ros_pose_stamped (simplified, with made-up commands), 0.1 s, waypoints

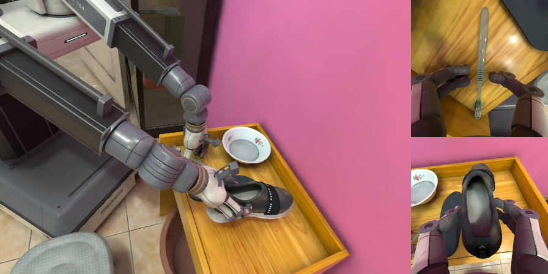R 783 -31 628, 59 50 -64, 65 -76 0, 50, tips 0 -35 145, 12 31 146, -12 32 146. L 599 112 500, 10 -1 -99, -8 -100 0, 30, tips 0 24 130, 12 -23 131, -12 -23 130. Camera 788 -383 1137, -23 68 -70, 89 44 13
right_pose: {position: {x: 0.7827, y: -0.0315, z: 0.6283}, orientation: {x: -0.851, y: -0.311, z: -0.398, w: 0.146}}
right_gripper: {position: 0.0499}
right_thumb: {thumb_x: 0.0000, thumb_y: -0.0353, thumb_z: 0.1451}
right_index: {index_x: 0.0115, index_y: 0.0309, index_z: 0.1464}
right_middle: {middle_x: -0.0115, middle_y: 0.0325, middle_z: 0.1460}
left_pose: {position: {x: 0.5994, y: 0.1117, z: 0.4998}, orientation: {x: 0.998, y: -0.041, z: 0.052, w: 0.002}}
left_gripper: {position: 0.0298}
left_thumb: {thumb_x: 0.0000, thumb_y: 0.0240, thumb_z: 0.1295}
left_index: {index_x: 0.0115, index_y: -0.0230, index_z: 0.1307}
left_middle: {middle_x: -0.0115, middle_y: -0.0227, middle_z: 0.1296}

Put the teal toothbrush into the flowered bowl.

right_pose: {position: {x: 0.7870, y: -0.0274, z: 0.6562}, orientation: {x: -0.849, y: -0.314, z: -0.399, w: 0.149}}
right_gripper: {position: 0.0352}
right_thumb: {thumb_x: 0.0000, thumb_y: -0.0136, thumb_z: 0.1394}
right_index: {index_x: 0.0115, index_y: 0.0149, index_z: 0.1424}
right_middle: {middle_x: -0.0115, middle_y: 0.0155, middle_z: 0.1422}
left_pose: {position: {x: 0.5990, y: 0.1115, z: 0.4940}, orientation: {x: 0.998, y: -0.046, z: 0.053, w: 0.003}}
left_gripper: {position: 0.0302}
left_thumb: {thumb_x: 0.0000, thumb_y: 0.0238, thumb_z: 0.1295}
left_index: {index_x: 0.0115, index_y: -0.0220, index_z: 0.1302}
left_middle: {middle_x: -0.0115, middle_y: -0.0230, middle_z: 0.1303}
